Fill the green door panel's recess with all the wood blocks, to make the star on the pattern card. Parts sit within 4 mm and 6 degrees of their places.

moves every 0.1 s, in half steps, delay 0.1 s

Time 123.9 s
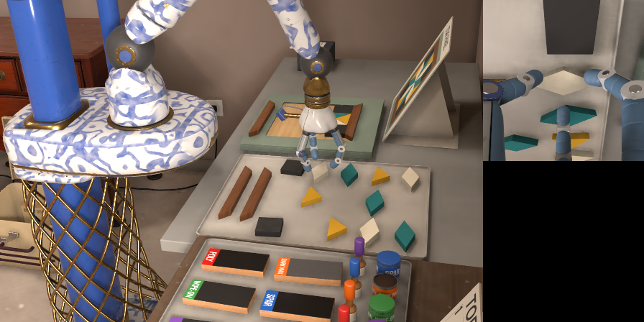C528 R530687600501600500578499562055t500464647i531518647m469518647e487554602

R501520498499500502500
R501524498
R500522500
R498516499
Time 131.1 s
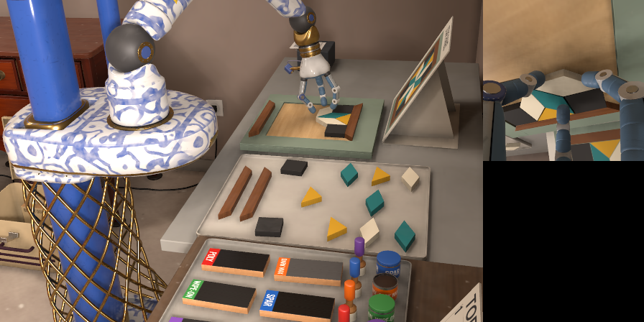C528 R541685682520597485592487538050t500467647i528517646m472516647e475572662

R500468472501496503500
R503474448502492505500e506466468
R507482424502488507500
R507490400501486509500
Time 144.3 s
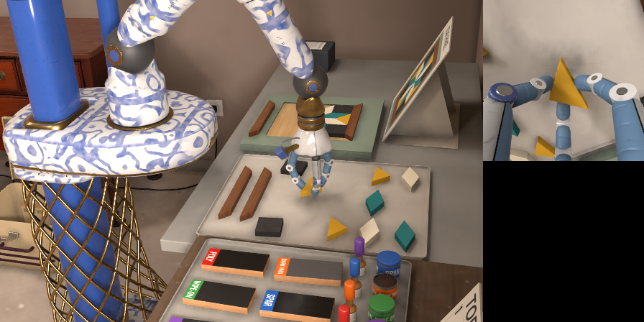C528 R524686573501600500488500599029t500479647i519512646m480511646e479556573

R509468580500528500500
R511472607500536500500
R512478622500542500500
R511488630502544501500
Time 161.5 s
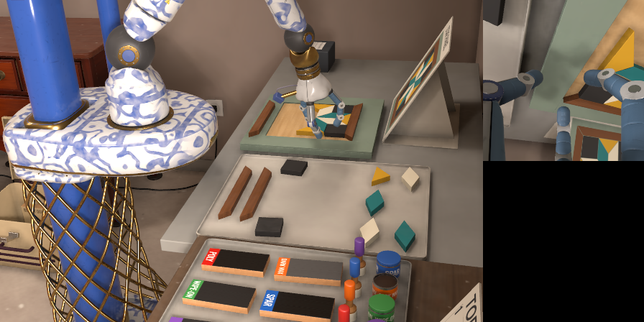C528 R537679629521598505540487591055t500464647i531518647m469518647e482549610

R536500375502522511500
R536502375500524511500
R537502373500524511500
R536506375498524510500
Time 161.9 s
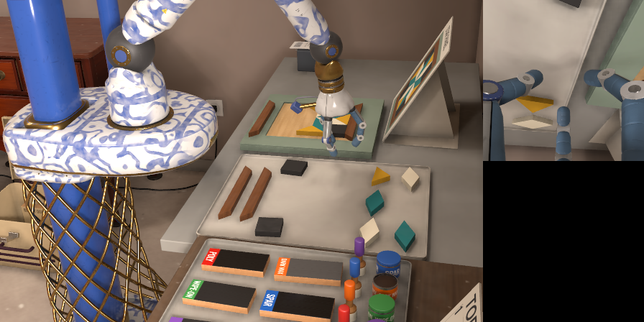C528 R545679603512599503556490582055t500464647i531518647m469518647e485554591

R536520375498522510500
R534530380498522510500
R532530392497520509500
R527524412497516507500
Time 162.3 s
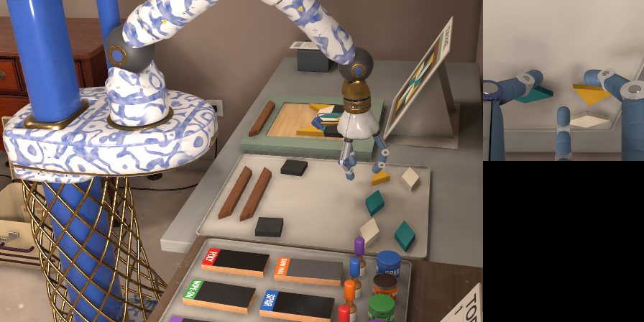C528 R552683577505600502569496572055t500464647i531518647m469518647e489565578

R516516440499512504500
R511508466497506501500
R504504484
R501500496498502499500
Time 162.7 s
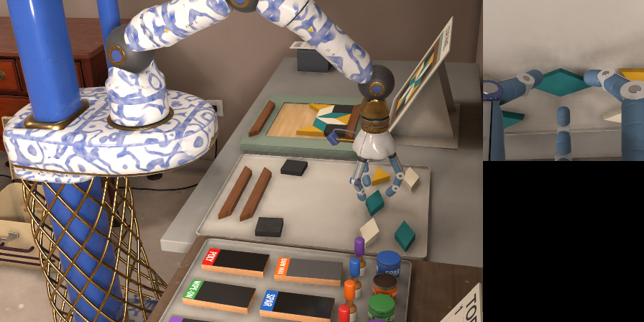C528 R557687562500600501576499565055t500464647i531518647m469518647e493574573

hold
R500498500500500500500
hold
R500500500
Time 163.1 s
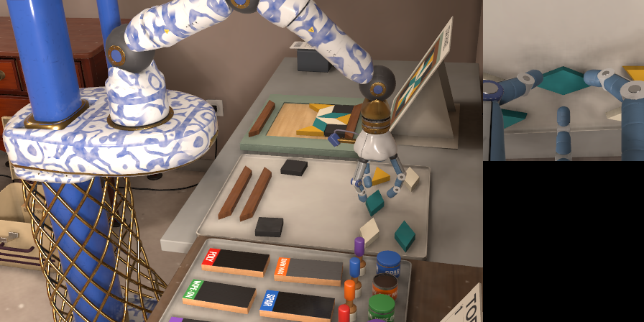C528 R557687562500600500576500565055t500464647i531518647m469518647e493574573

R500502500
R500510500
R500520500
R500526500
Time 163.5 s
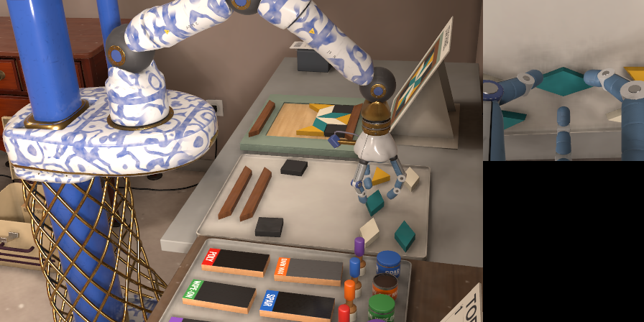C528 R557688562500600500576500565055t500464647i531518647m469518647e493574573

R502524501
R500516500
R500508500t500503500i497498500m502499500
Rt500505500i495497500m504497500
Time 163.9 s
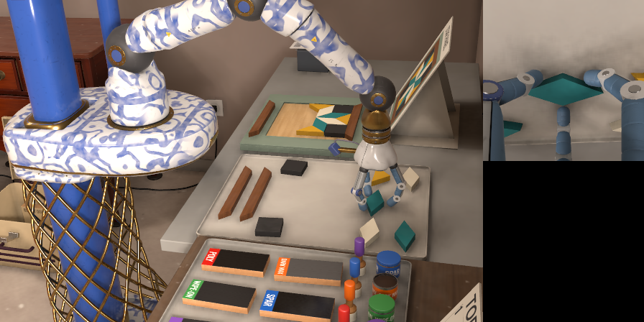C528 R557693562500600500576500565055t500464647i531518647m469518647e495578573

R500500500t500505500
R500500500t500505500i495497500m504498500
Rt500505500i496498500m504498500
Rt500502500i499499500m502499500
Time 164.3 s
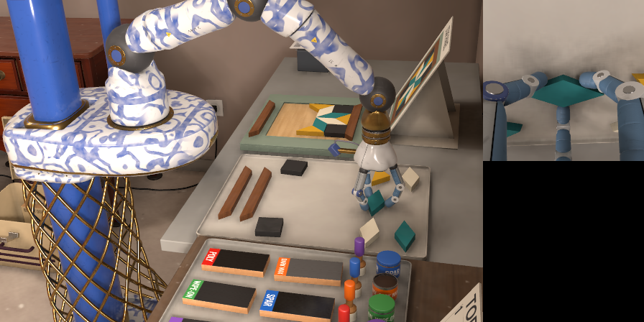C528 R557693562500600500576500565044t500470647i525515647m473515647e495578572

Rt500503499i496498498m505497498
hold
R500496500t500504498i494497498m506496498
R500482500t500504499i495498499m505497499
R499466502
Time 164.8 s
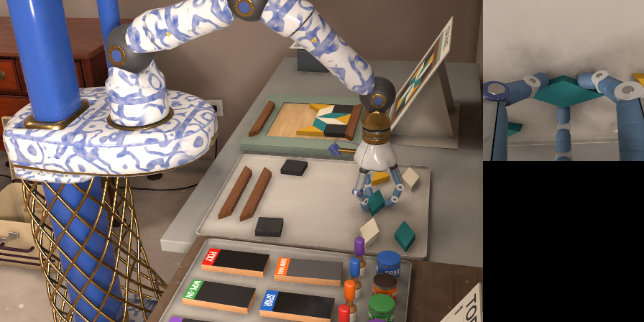C528 R557693562500600500576500565042t500472646i524514646m474515646e495578573

R496462511
R492464527500498500500
R489466552500494500500
R483466573500492500500
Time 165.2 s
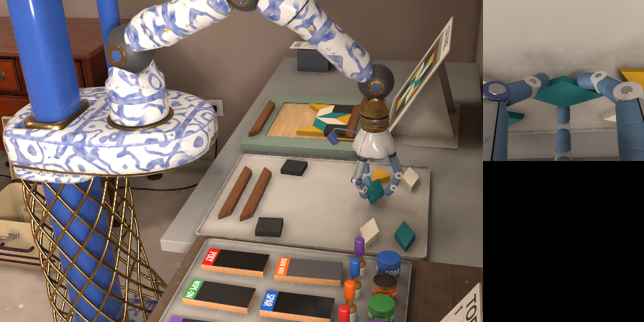C528 R556686565501600500576500565041t500472646i524513646m473515647e492572574

R478472594500490500500
R476480611502488501500
R474488616501488503500i495500499m506496498
R473496618501488503500
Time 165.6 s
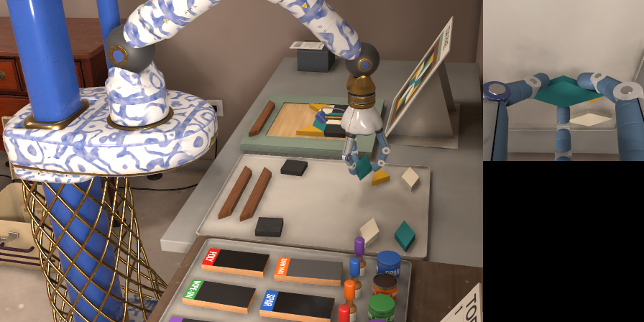C528 R552680583501600500571499571041t500472646i524513646m473515647e490562583

R474500616500488500500
R474500616500486500500
R474498616502486501500
R474498616502488501500
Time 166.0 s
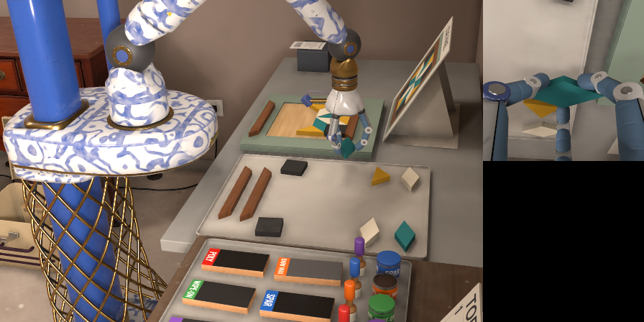C528 R546679608501600500564500577041t500473646i523514646m473515647e490558596

R474500616500488500500
R474500616500488500500
R474500614502488501500
R474500616502488501500
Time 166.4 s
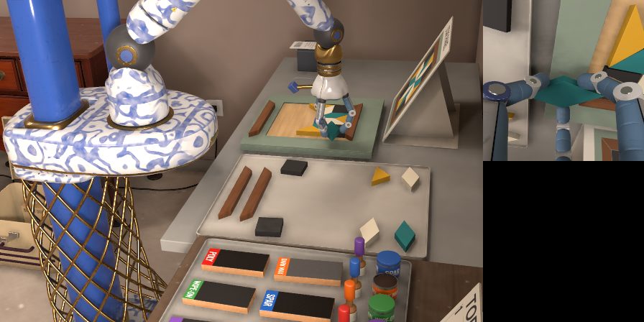C528 R540679633501600500557500582041t500473646i523514646m473515647e489556609

R473500618500488500500
R474500616500488500500
R474506616502486501500
R476512615502486501500
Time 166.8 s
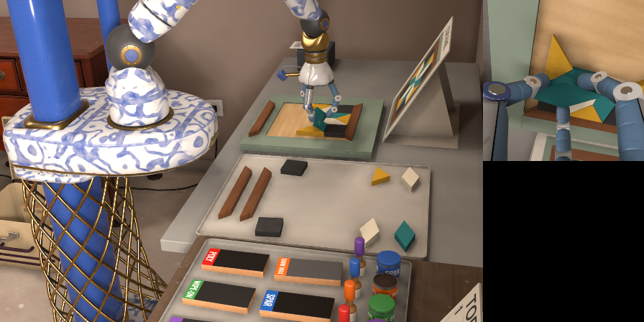C528 R533679658500600500549500587041t500473646i523514646m473515647e488558623

R477518600500490500500
R481518580500492500500
R488514555503494499500
R492510533
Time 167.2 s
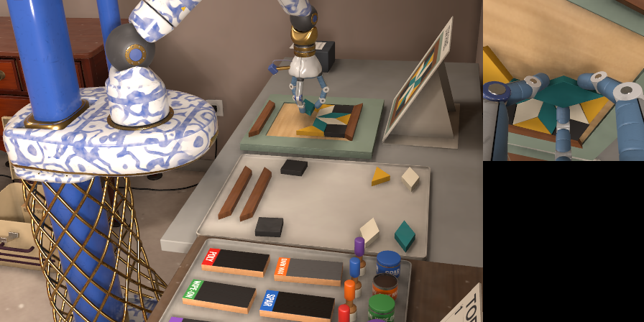C528 R528683679500600500542500591041t500473646i523514646m473515647e488563635

R497504514
hold
hold
hold
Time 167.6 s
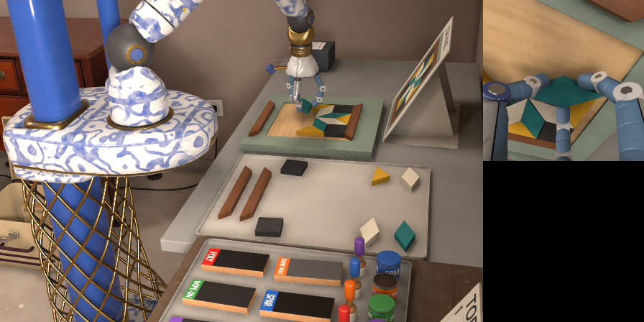C528 R527684683500600501541499591041t500473646i523514646m473515647e488565638

R499508497503494499500
R498516495504490500500
R498522495504492501500
R498520499
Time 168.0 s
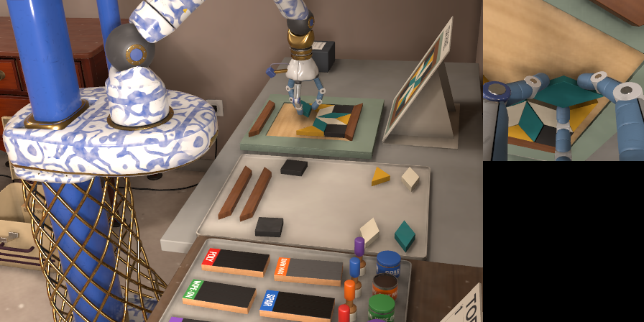C528 R527686683500600502537498593041t500473646i523514646m473515647e489566637

R500514500
R500508500t500502499i497500499m505498498
Rt500501500i499500500m502499500
Rt500499500i501500500m499500500
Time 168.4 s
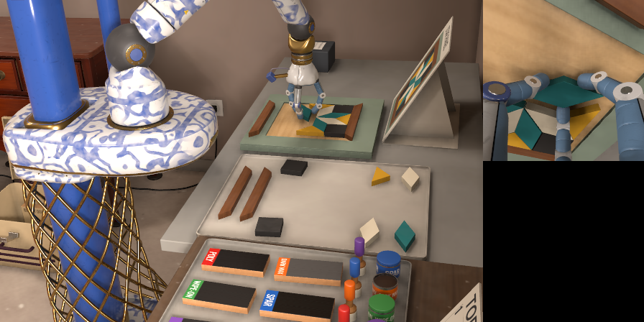C528 R527689683500600503536497593042t500473646i523514647m473515647e491568637

R500500500t500498500i501501500m499500500
Rt500498500i502501500m498501500
Rt500497500i502502500m498501500
Ri502502500m498501500
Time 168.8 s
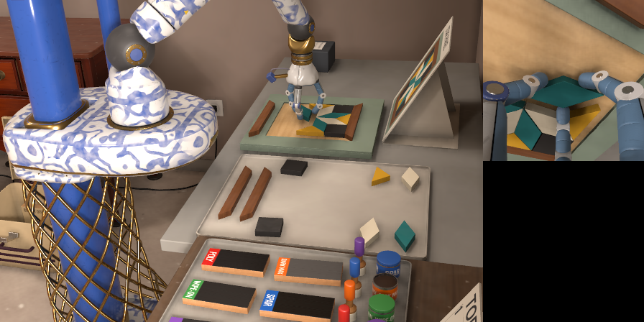C528 R527689683500600503536497593046t500470647i525515647m471516647e491568637

Rt500498500i503502500m499501500
R498498499501500496500i502501500m501500500
R498496499499504485500t500499500
R497492501498508471500
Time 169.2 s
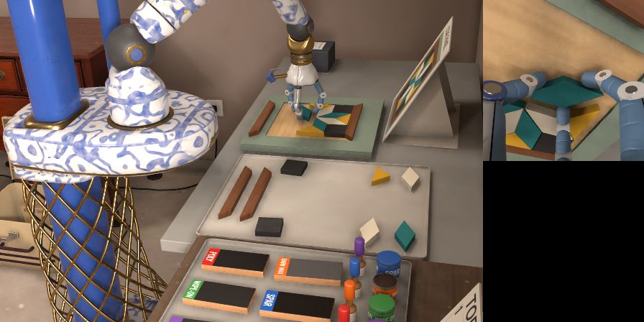C528 R527689683502600503536496593050t500468647i528517647m470517647e490567637

R495490502499506468500
R497492501500502470500
R506496500501500481500
R515498501501500492500
